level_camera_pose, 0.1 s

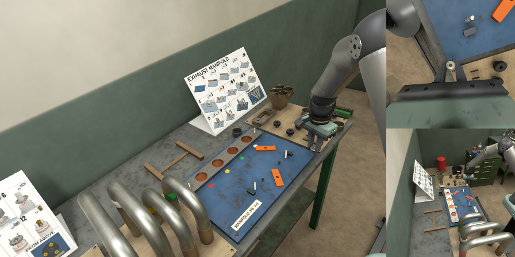R 350 640 671, 0 100 0, -46 0 89, 21. Base. Camera 675, -10 58 81, 99 16 0
R588660418500600500454500589021 B500500500

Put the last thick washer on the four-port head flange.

R583658421500600500454500589000
